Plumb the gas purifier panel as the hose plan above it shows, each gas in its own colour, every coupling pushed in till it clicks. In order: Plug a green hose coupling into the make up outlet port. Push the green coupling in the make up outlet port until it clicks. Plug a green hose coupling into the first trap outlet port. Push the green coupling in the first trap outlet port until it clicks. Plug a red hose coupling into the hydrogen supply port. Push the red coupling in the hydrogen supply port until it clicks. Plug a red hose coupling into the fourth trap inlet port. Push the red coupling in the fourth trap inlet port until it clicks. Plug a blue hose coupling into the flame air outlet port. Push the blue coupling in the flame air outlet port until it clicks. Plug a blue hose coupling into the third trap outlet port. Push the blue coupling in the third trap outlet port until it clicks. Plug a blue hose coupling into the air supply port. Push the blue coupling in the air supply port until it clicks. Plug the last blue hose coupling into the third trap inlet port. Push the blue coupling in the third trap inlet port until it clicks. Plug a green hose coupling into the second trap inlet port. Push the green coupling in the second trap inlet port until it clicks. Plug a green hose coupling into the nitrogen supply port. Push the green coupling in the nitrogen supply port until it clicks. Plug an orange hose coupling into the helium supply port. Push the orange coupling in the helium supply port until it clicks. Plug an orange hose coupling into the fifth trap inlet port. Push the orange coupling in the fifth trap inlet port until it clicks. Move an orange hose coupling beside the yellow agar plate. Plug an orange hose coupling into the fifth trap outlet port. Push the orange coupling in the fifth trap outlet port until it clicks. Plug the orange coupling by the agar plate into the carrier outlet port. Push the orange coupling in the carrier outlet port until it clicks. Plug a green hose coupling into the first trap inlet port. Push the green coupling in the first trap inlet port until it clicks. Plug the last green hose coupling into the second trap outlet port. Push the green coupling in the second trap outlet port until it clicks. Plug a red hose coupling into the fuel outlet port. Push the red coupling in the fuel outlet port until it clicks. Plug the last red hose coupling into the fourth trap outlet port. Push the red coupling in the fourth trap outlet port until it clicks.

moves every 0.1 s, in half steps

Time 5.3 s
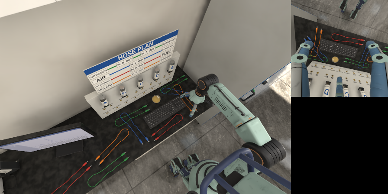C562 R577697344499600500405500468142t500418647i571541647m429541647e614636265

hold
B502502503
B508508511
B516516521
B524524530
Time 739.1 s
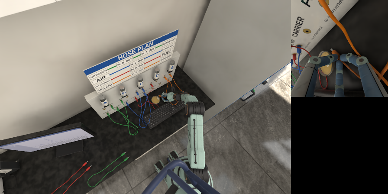C562 R547799411437568537559573466006t500487645i509505644m491505644e578691331

Rt500498502i503502503m497502503
R500500500t500501502i500501503m499501503
Ri500500502m500500502
Rt500504501i497498501m503498501
R500490500t500505500i496497500m504498500
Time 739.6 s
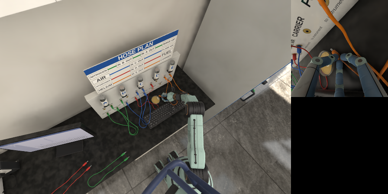C562 R547799411437568537559573466006t500489647i510505647m490506647e578691331

R500476502t500505500i495498500m504498500
R500464502t500499500i494497500m505497500
R500462500498500500500t500498500i494497499m506497499
R500470500i493496499m507497499
R500486500i493497498m508496498
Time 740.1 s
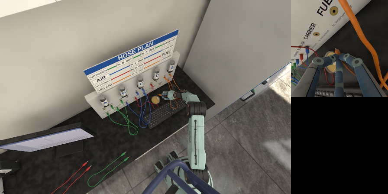C562 R547791411437568537559573465002t500490647i507503649m492503649e578686328

Rt500506498i490496495m509496495
R500498500t500511495i485493490m515493490
Rt500513494i481491487m519491487
Rt500512494m518492488
hold
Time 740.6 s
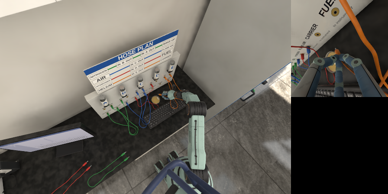C562 R547790411437568537559573465000t500492646i506502648m493502648e578685328

Rt500507496i487494492m513494492
Rt500505498i489495494m511495494
R500502508500504500500
R500504520500508500500t500506497i488494493m512495493
R500508524500510500500t500508496i486494492m513494492
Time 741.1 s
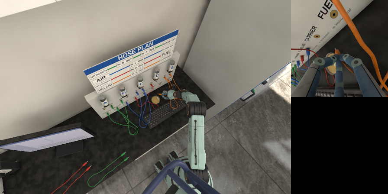C562 R547790413438568538558573464000t500492647i506502648m493502648e577686328

R500514522500512500500i485493491m514493491
R500518518500514500500t500509495i484492490m515493490
R500520512502512500500t500510495i483491489m516492490
R500520506502508500500t500511494i482491488m517491489
R500520502m518491488
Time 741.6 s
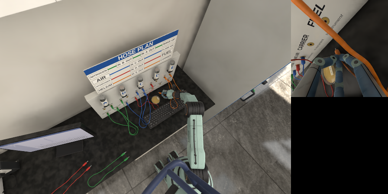C562 R547795418442568545554573458000t500493646i506502648m493502648e576690330

R500516502m517491489
R500514502m518491488
R500508500t500507496i486493491m514494491
Rt500497499i499500496m502501496
Rt500488500i510507498m490507498
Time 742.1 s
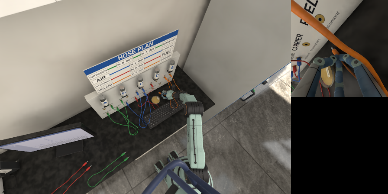C562 R547798418442568545554573458000t500492646i506502648m493502648e576692331

Rt500486501i513509499m488509499
Rt500489501i514510500m487509500
Ri508505501m493505501
Ri503502500m497502500
hold
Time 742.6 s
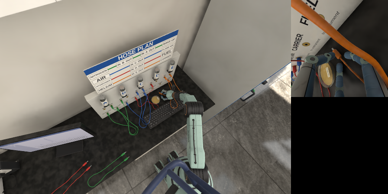C562 R547798418442568545554573458029t500478647i520511647m480512646e576692331

R500498500m500499500
R500496500
R500486500
R500474500
R508474500
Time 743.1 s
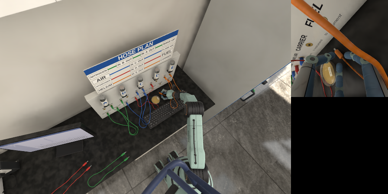C562 R547795418442568545554573458029t500478647i520511646m480511646e576689330

R520484500
R528490500
R528492500
R520494500
R510496502
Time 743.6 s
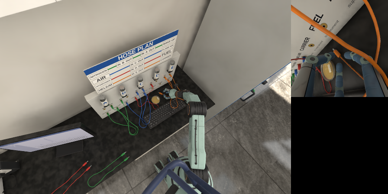C562 R553791418442568545554573458028t500478647i520511646m480511646e579687329

hold
hold
hold
R482508504502494504500
R464514510506488508500
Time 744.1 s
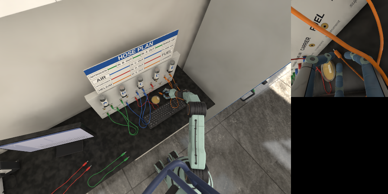C562 R551792418439566544553575461028t500478647i520511646m480511646e580689330

R456518514506486510500
R460518512506488510500
R476520506504492506500
R492520502502498502500
R500518502
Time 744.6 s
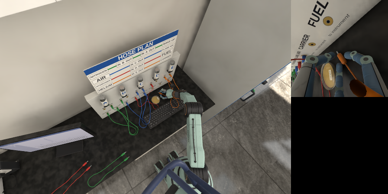C562 R544797421433561542552579468028t500478647i520511646m480511646e578698333

R502516500t500503500i497498500m503499500
R500510500t500503499i496498499m504498499
R500510500t500507498i492497497m509497497
Rt500510496i488495495m512495495
R500506500t500509496i489496495m512496495
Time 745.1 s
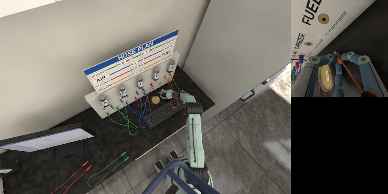C562 R544799421433561542552579468013t500485645i514506644m486506644e578700334

R500506500t500507497i490497496m510497496
R500506500
R498508500
R498508500
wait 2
R498500500
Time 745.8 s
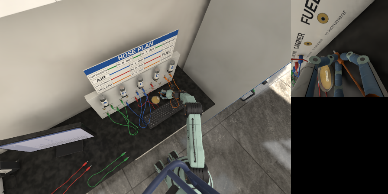C562 R544800421433561542552579468010t500488644i513504643m487504644e578700334

R498492500i490500496
R498478500
R500466500t500503499i490498496m510498495
R502460500m511498495
R500460502t500504499i490496496m511497495
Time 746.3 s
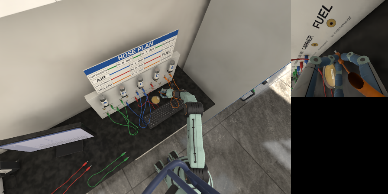C562 R544793421433561542552579467009t500489643i513505644m487505644e578695332

R500474500
R500490500i489496495m511496495
R500498500t500504498
Rm512496495
Rt500505498
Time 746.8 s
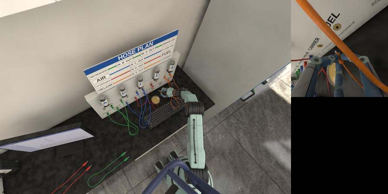C562 R544790421433561542552579467009t500490644i513505645m487505645e578692331

hold
R498498498i488496495
R490492492502508502500m512495494
R480484486502516502500
R468478480502522500500i488495494
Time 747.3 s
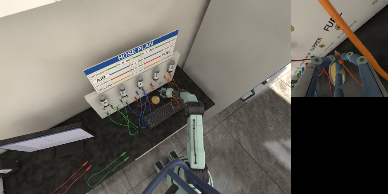C562 R542788419435560546549580465009t500490644i513505645m487505645e576688330

R458480476502526502500
R454486480502528502500
R456492486502530502500
R458496494502530502500
R464500500502528500500
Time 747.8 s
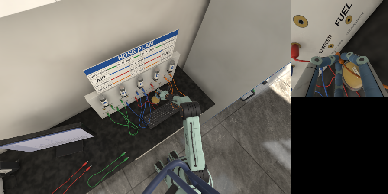C562 R530784415448558563537582455009t500490644i513505645m487505645e564679324

R474500506502522500500
R484502508502516502500
R492502506500510502500
R498500502500504500500
hold
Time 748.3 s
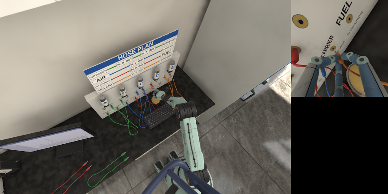C562 R527785417457557570530582451009t500490644i513505645m487505645e559678323

hold
hold
R498502502510502506500t500506497i486495493m514494493
R498504506516504510500i486494492m515494492
R496504508512502508500t500507497
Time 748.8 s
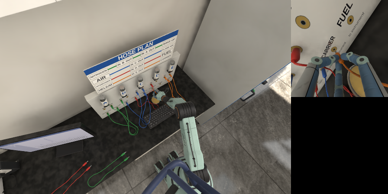C562 R526785418456550574526586457008t500491644i513505645m487505645e559680324

R496500510
R496500508
R496500506i485495492
R496500504
R498500504
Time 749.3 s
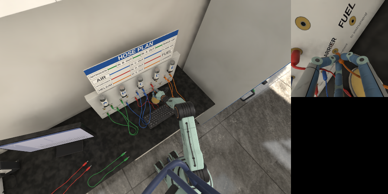C562 R525785419455549575525587458008t500491644i512505645m487505645e559682325

R498500502
hold
hold
hold
R500500502t500509495i483493490m518493490
R498500504i482492489m518492489
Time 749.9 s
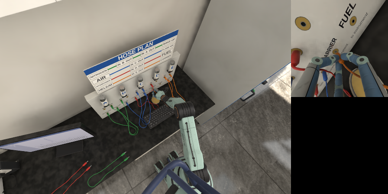C562 R525785420455549575525587458008t500491644i512505645m487505645e558682325

R496500508
R494502510t500509495
R492502510m518492489
R492502512
hold
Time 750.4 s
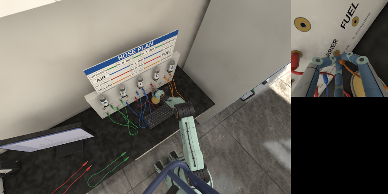C562 R524785422455549575525587458006t500493643i512505645m488505645e558683325

hold
hold
R500502502t500505497i486494492m514494492
R502502498t500502499i495498498m505498498
R502502496t500499500i501501500m499501500
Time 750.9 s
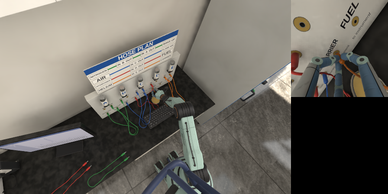C562 R524785422455549575525587458008t500492643i513505645m487505645e558684325

R504500494t500497500i503502500m498502500
R506498488492500494500t500496500i503502500m497502500
R510494484484498490500t500497500
R510492482480498488500t500497500i501501500m499501500
R510492484480498488500t500495502i501502501m499502501
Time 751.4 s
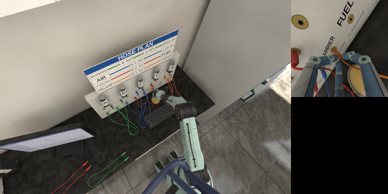C562 R526784418458560568531580449016t500487643i516507645m484507645e559679323

R506494492488500492500t500494503m499502501
R502498498496500496500t500494503i501502501m499503501
hold
Rt500503500i496499500m504499500
R500500500t500504500
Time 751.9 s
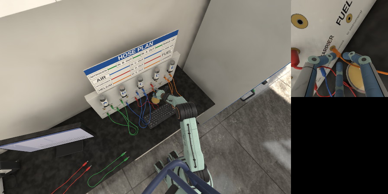C562 R526784417460564566534577446019t500483646i515509646m485509646e559677322

Rt500504500i496498500
Rt500504500i496498500m504498500
Rt500504500i496498500m504498500
Rt500504500i496498500m504498500
Rt500504500i496497500m504497500
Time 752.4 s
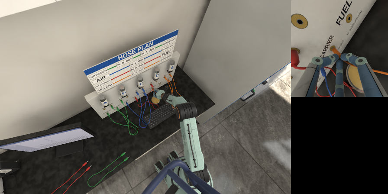C562 R526784417460564566534577446008t500489646i510506647m490506647e559677322

Rt500504500i496497500m504497500
Rt500504500i496497500m504497500
Rt500504500i495497500m505498500
Rt500505500i495497500m505497500
Rt500506500i494497499m506497499
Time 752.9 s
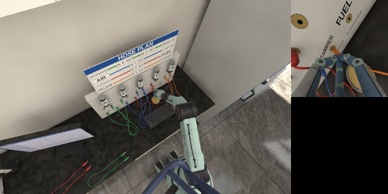C562 R526784417460564566534577446000t500493648i507504649m493504648e559677322

Rt500507499i493496498m507496498
R494498508t500505497i493496496m507496496
R490494516t500511494i486491492m514491492
R488494518t500517491i479487486m521487486
R488492520t500515492i480487487m519488487
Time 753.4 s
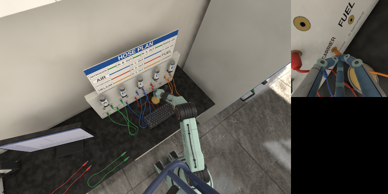C562 R526783418460564565534577445000t500497647i506506649m494506649e558677322

R484494524t500509496i486490492m514490492
R482494526t500506496i487489492m512489492
R484496526
R488498520
R488500520
